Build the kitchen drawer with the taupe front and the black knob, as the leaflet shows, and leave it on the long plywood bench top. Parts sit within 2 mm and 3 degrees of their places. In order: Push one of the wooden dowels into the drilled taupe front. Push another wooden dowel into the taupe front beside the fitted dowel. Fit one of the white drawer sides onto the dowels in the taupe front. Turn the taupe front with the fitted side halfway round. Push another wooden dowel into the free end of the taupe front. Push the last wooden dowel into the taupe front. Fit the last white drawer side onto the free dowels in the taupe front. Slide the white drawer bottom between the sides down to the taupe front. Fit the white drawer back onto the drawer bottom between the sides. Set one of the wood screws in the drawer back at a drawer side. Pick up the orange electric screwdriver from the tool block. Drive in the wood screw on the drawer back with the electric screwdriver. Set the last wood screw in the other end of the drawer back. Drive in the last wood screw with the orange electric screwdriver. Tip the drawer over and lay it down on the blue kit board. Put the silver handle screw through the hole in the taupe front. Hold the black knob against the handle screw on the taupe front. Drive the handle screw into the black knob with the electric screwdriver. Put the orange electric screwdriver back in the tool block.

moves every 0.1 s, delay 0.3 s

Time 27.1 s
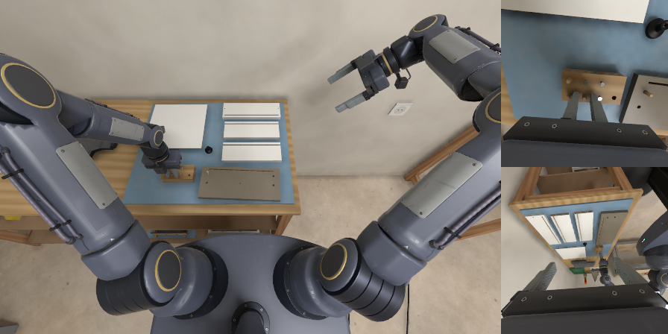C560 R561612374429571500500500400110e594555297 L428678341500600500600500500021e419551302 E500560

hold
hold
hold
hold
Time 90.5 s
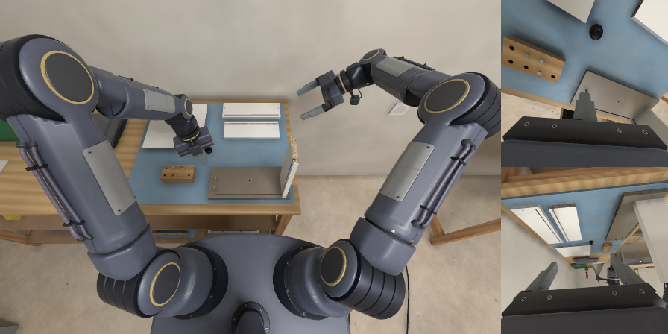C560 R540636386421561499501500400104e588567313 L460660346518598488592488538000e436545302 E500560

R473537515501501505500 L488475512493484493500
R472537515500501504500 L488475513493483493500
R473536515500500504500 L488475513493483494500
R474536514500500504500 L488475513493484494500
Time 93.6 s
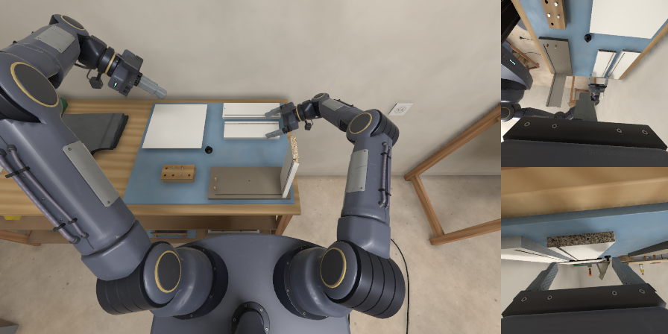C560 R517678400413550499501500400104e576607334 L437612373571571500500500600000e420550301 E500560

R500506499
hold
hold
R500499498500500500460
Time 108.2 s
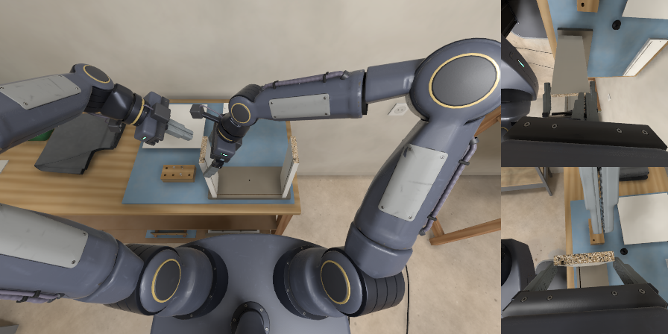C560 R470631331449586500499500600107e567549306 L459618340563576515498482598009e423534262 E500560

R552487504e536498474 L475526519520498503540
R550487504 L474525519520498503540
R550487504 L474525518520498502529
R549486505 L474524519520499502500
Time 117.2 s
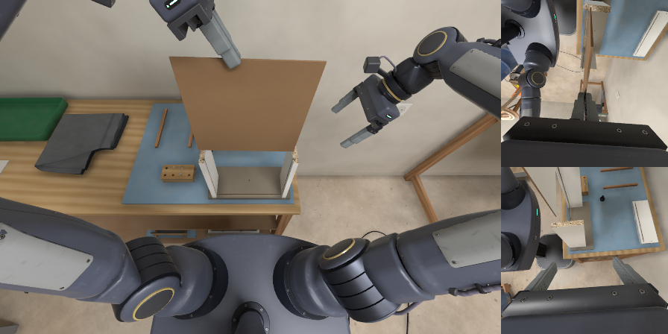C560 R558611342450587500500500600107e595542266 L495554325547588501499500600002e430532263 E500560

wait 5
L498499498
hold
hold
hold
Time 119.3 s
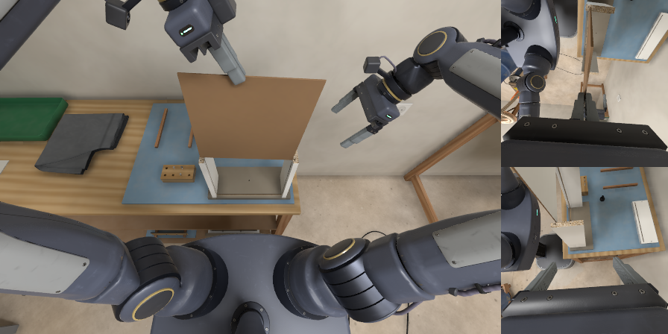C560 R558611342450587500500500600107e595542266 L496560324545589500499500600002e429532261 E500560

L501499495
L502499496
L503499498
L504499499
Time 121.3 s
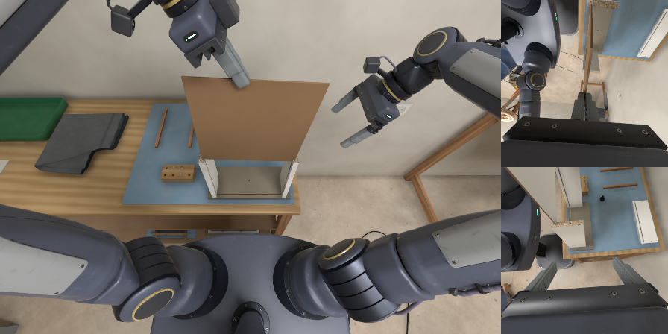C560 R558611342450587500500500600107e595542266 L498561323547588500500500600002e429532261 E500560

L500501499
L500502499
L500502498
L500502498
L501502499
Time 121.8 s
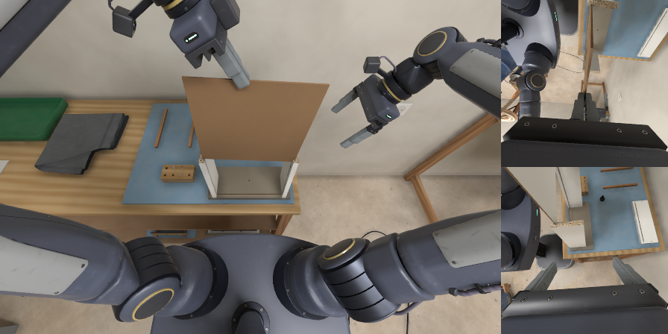C560 R558611342450587500500500600107e595542266 L498562323547588500500500600002e429532261 E500560

L501502499
hold
hold
hold
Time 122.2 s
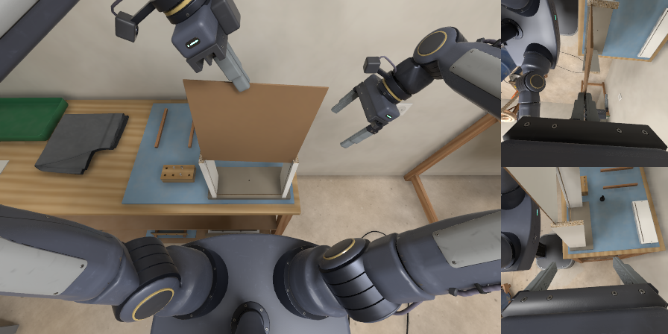C560 R558611342450587500500500600107e595542266 L498563323547588500500500600002e428532260 E500560

L497502499500501497500
L494505499499500496500
L492506499499500496500
L493506499500500496500
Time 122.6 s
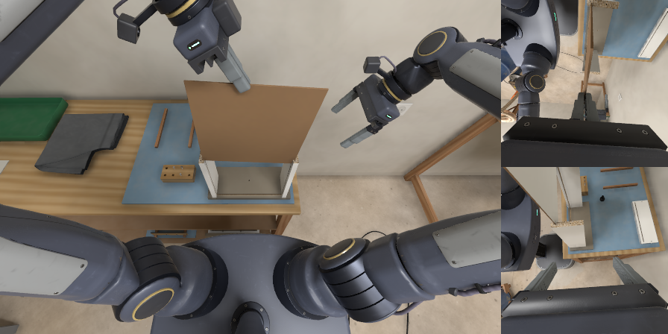C560 R558611342450587500500500600107e595542266 L498564323547588500500500600002e428532260 E500560

L493508499500500497500
L494512499499500498500
L496522499
L498530499
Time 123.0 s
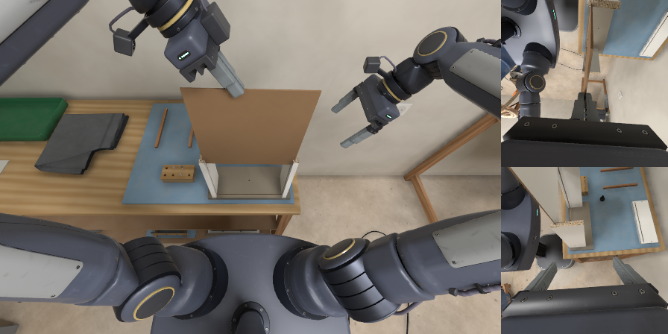C560 R558611342450587500500500600107e595542266 L495567324552586500500501600002e426533258 E500560

L498535499500500500500
L499535499
L499536498
L499535498
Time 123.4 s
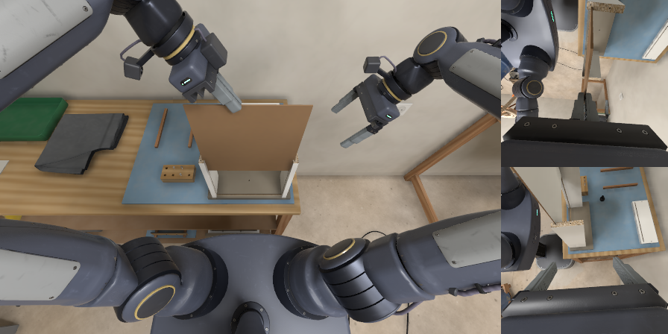C560 R558611342450587500500500600107e595542266 L494577324553585499500501600002e424533257 E500560

L499536499
L499535499
L499535499
L499535498
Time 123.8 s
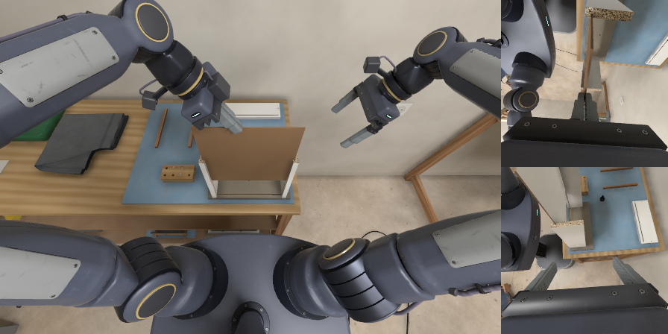C560 R558611342450587500500500600107e595542266 L494593324553585499500501600002e424533257 E500560

L499535498
L499533499
L499526499e510498509
L499518499
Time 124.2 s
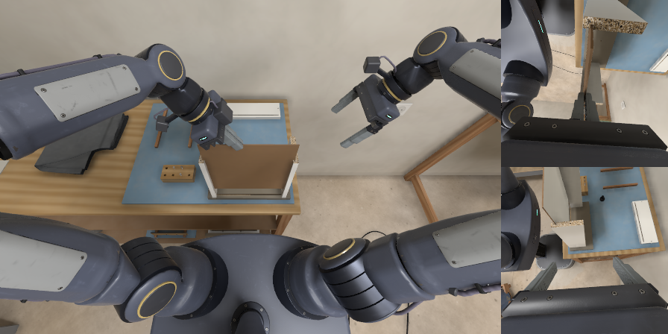C560 R558611342450587500500500600107e595542266 L494609324553585499500501600002e426533260 E500560

L500510498
L499507499
L499505499
L499505499
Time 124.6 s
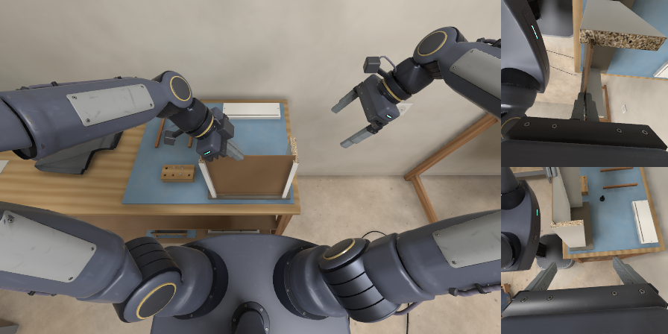C560 R558611342450587500500500600107e595542266 L494619324553585499500501600002e429532264 E500560

hold
hold
hold
L500499499500500500518
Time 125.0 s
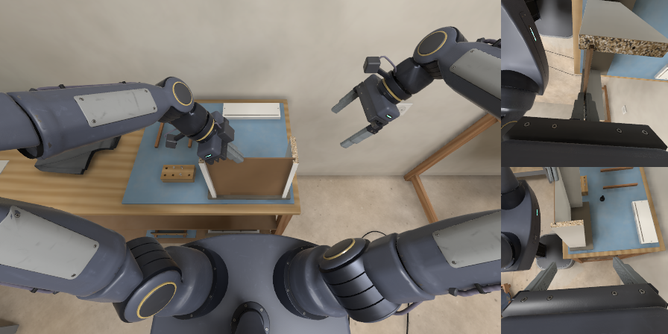C560 R558611342450587500500500600107e595542266 L494622324553585499500501600002e430532265 E500560

hold
hold
hold
hold
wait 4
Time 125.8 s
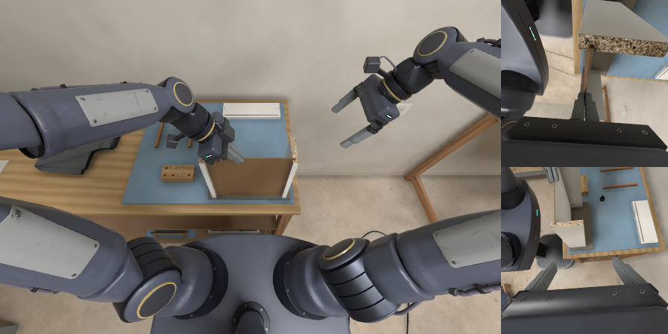C560 R558611342450587500500500600107e595542266 L494622324553585499500501600002e430532265 E500560

hold
L499495498
L499486498
L499479499
L499478499
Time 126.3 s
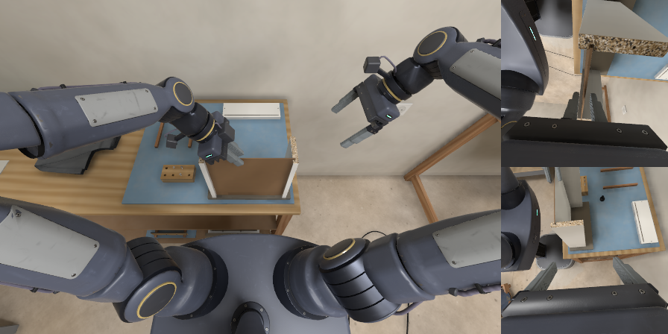C560 R558611342450587500500500600107e595542266 L494622324553585499500501600020e430532265 E500560

L496478503500500499540
L488477510500500499540
L477482519500500498540
L468492527500500496540
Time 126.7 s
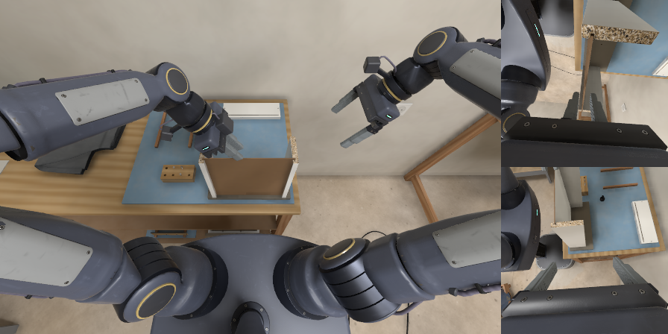C560 R558611342450587500500500600107e595542266 L494614324553585499500501600020e428532262 E500560

L462498532500500495540
L460500534501500495540
L460501534501500496540
L460501534500499496532
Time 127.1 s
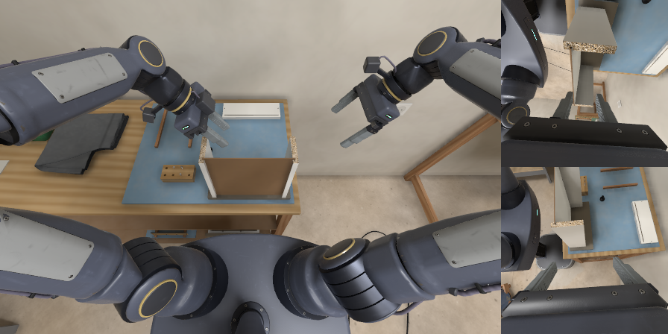C560 R558611342450587500500500600107e595542266 L483608333557582499500501600050e427532263 E500560

L461500533500499496500
L460500535500500495500
L461500534501500495500
L461500533501500496500
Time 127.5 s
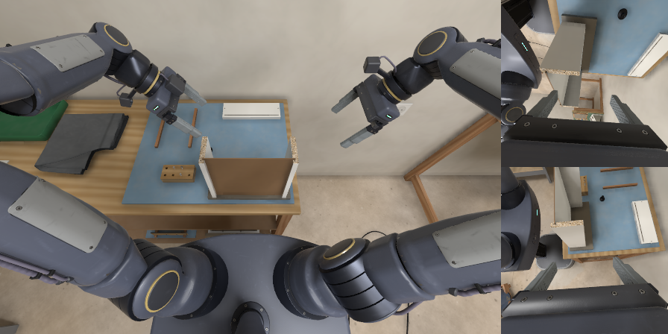C560 R558611342450587500500500600107e595542266 L466608348562578500499501600104e430534273 E500560

L460500533500500496500
L461501534500499495500
L467505529500499496500
L479511517501500498500
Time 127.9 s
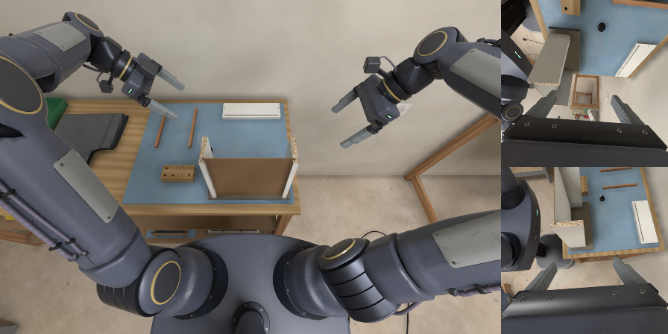C560 R558611342450587500500500600107e595542266 L449608363567574500500500600104e430539289 E500560

L491511507501500499500
L498505501
hold
hold
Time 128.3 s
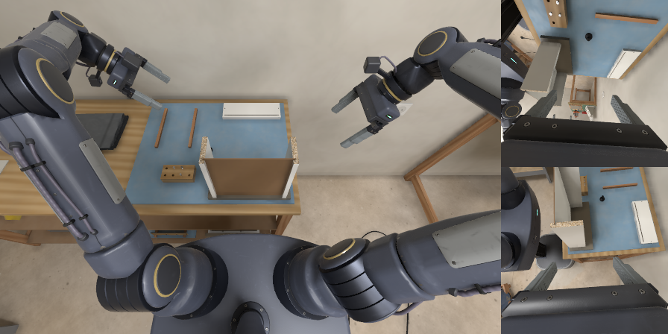C560 R558611342450587500500500600107e595542265 L437611373571571500500500600104e426549303 E500560

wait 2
B501504500
B503515501
B504526502
B505528502
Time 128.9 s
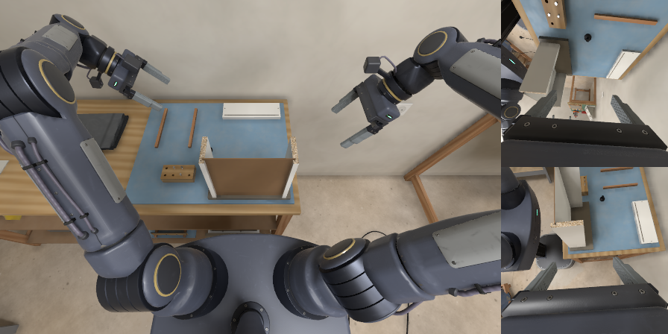C560 R558611342450587500500500600107e595542266 L437612374571571500499500600104e425550304 E500560

B503517501
hold
hold
hold
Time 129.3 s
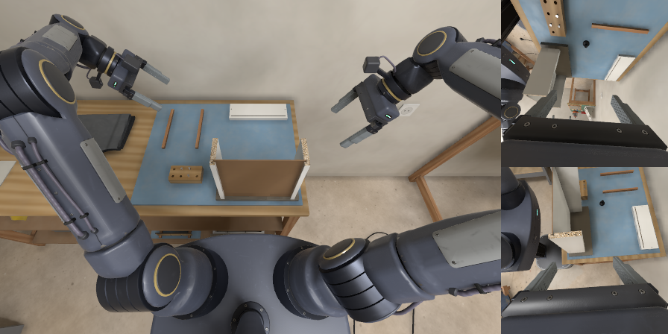C560 R558611342450587500500500600107e596542266 L437612374571571500499500600104e426550304 E500560

hold
hold
hold
hold
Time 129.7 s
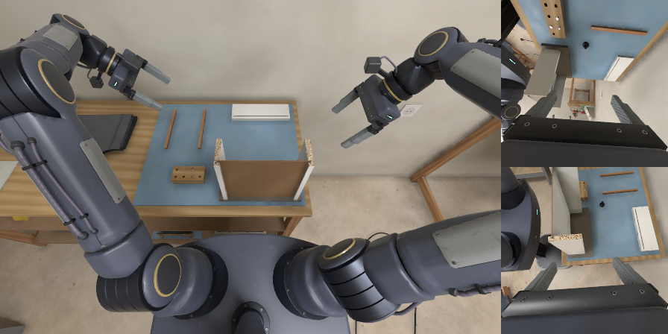C560 R558611342450586500500500600107e594542266 L437612374571571500499500600104e424550304 E500560

L507496505500498499506
L514495513500495498500
L522507523499492497500
L528522529499489496500
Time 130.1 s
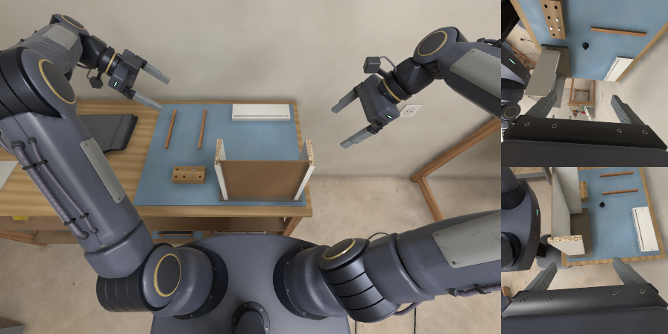C560 R558611342450587500500500600107e595542266 L437612374571571500499500600104e425550304 E500560

L531531532499488495500
L532531532499488495500
L531531532499488495500
L531531532499488495500
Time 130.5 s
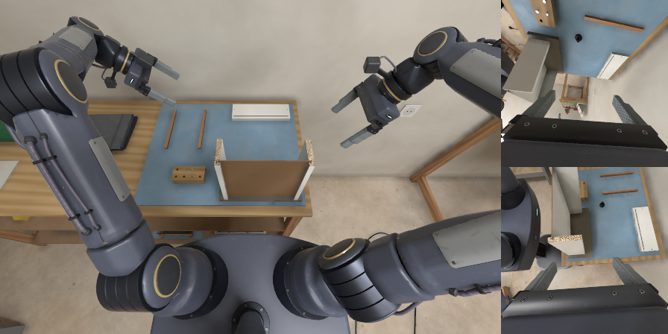C560 R558611342450587500500500600107e595542266 L445616383573568507489502599110e427553308 E500560

L531531532500488495500
L530530531500488496500
L530531532499488496500
L530530533499488495500
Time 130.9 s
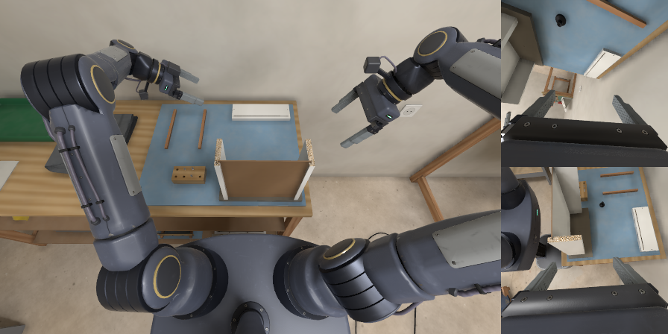C560 R558611342450587500500500600107e595542266 L459629397576562519472506596110e431560317 E500560

L530530532500488495500
L530531532500488495500
L530530532499488495500
L530530532499488496500
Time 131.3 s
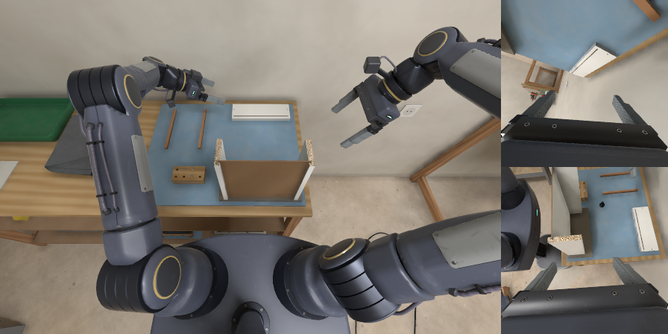C560 R558611342450587500500500600107e595542266 L472643411576558531457509590110e436571325 E500560

L530531533500488496500
L528531531500489495500
L520529522500491496500
L510523512500495498500
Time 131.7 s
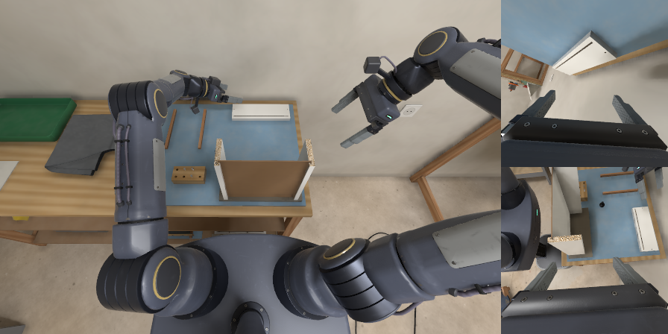C560 R558611342450587500500500600107e595542265 L485656425573554542443514581110e443585333 E500560

L503512504
L500504500500499500500
L499499499
hold
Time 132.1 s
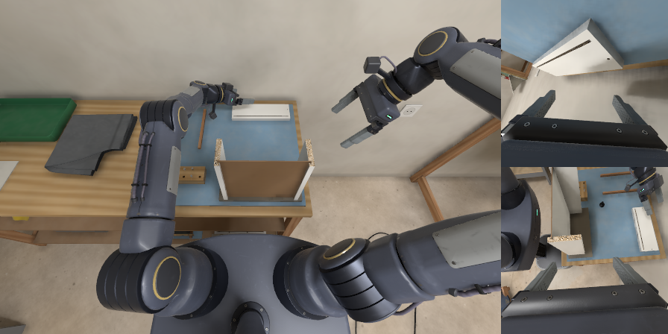C560 R558611342450587500500500600107e595542265 L493668435570550550435518573110e449601337 E500560

hold
L499513499
L500525499501500500500
L500527499
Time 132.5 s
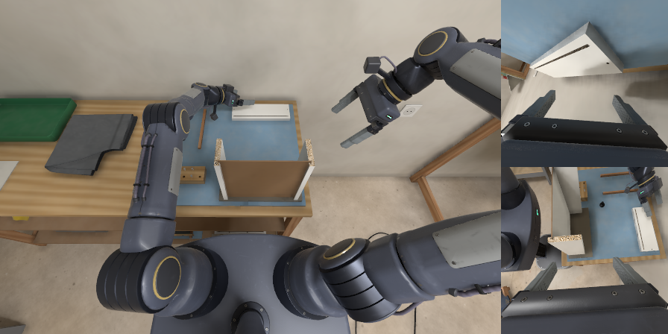C560 R558611342450587500500500600107e595542265 L494670436570550551434518573110e449602337 E500560

L500518498e504517500
L499510488
L500504478500499500500
L500498473
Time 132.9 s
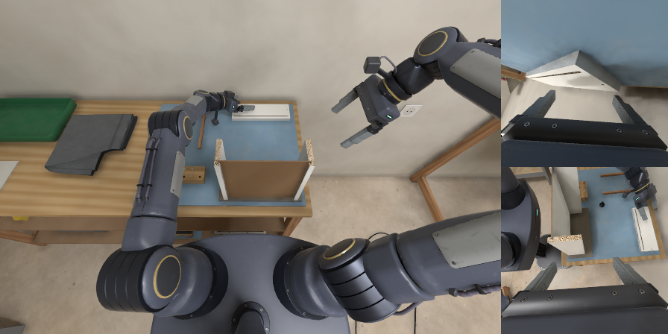C560 R558611342450587500500500600107e595542265 L494679436570550551434517573110e449609338 E500560

L500499471
L499500471
L500499473
L500490481
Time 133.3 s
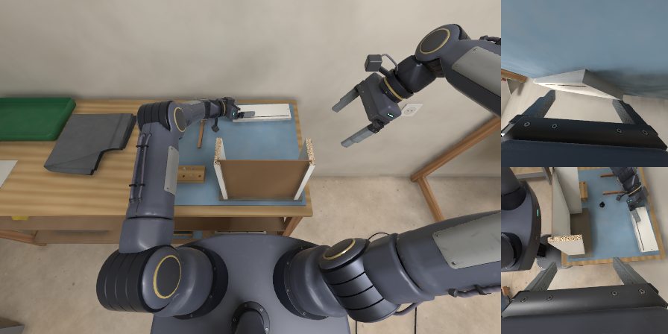C560 R558610342450587500500500600107e594542265 L494679427569550552433517572110e446601337 E500560

L500482491500502499500
L500481498502507500500
L501489499504513502500
L502494499505517503500
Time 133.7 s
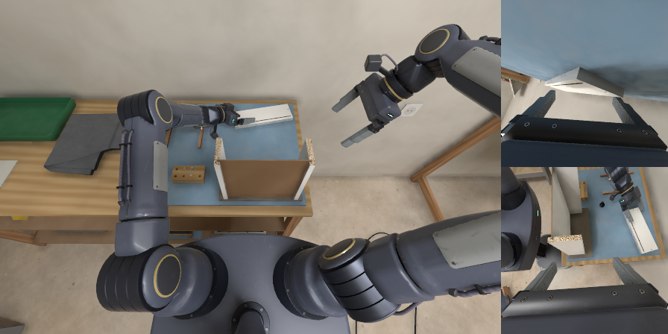C560 R558610342450587500500500600107e595542265 L494677418569550552433517572110e441592335 E500560

L501496498505518503500
L501496497505518502500
L501497497506518502500
L500497498506518502500
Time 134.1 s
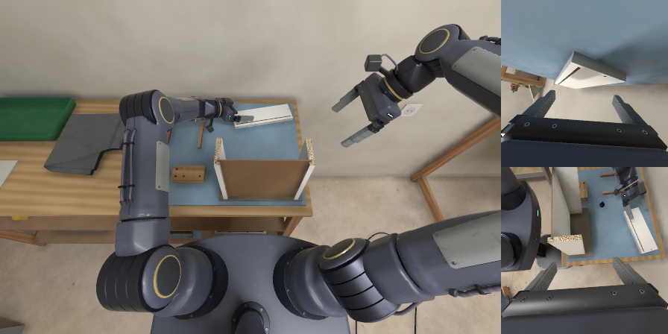C560 R558610342450587500500500600107e595542265 L495673418577549540449511585110e442592335 E500560

L500497498506516502500
L500498498503510501500
hold
hold
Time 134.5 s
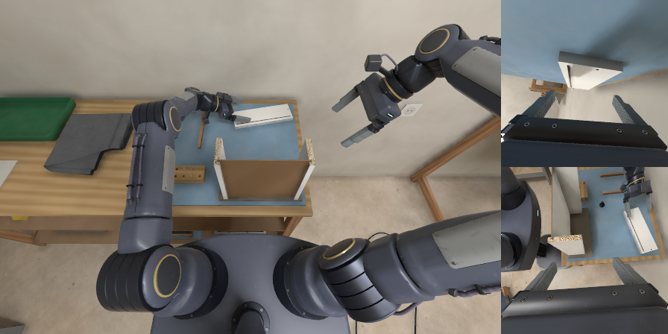C560 R558610342450587500500500600107e595542265 L495672417584549523473502596110e444600336 E500560

hold
L500509499501501500494
L501518498501502500500
L501521498500502500500
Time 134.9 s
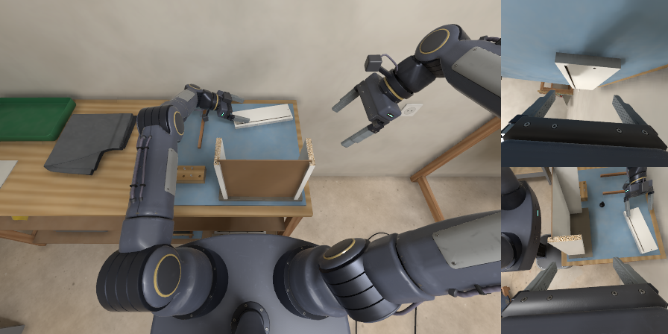C560 R558610342450587500500500600107e595542265 L495672417585550518479500598110e444605337 E500560

L500516499
L499514498
L499510499
L500506499
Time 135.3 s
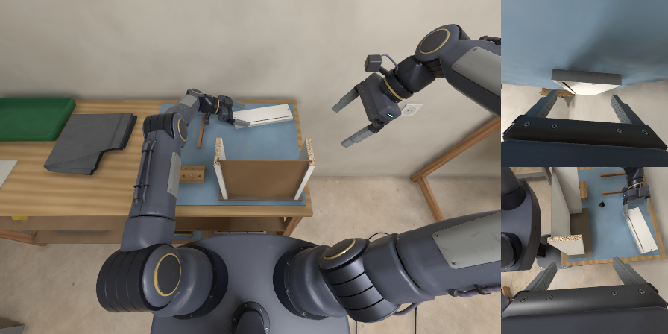C560 R558610342450587500500500600107e595542265 L496678417585550516481500598104e445611338 E500560

hold
hold
L500499498500501500460
L499499498500501500460
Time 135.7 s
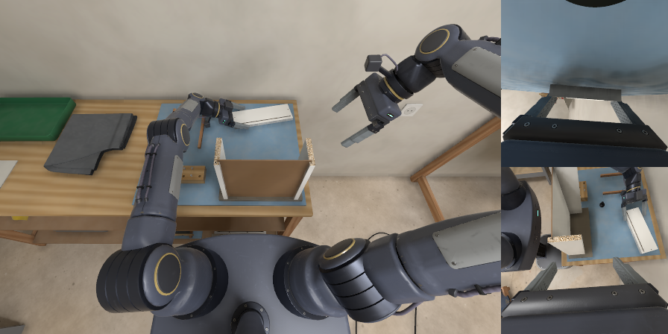C560 R558610342450587500500500600107e595542265 L495683417585550516481500598104e445617338 E500560

L499500498500500500460
hold
L500498499
L500498499500500500460
L500499499500500500490
